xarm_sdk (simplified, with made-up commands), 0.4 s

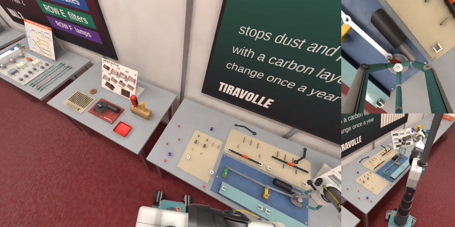R 231 -808 52, 0 1 -100, -5 -100 -1, 20, tips 0 -17 198, 15 7 199, -12 10 199. Base. Camera 44 -6 1180, 55 8 -83, 13 -99 -1
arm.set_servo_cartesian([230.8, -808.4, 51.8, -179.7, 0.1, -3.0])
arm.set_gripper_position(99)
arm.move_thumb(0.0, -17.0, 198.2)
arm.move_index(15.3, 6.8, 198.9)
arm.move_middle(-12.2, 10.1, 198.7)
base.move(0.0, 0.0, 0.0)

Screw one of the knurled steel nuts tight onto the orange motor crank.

arm.set_servo_cartesian([231.2, -807.0, 51.9, -179.6, 0.3, -16.3])
arm.set_gripper_position(78)
arm.move_thumb(1.0, 5.1, 190.2)
arm.move_index(-17.6, -2.3, 185.9)
arm.move_middle(6.0, -19.8, 185.7)
base.move(-0.1, -0.1, 0.0)
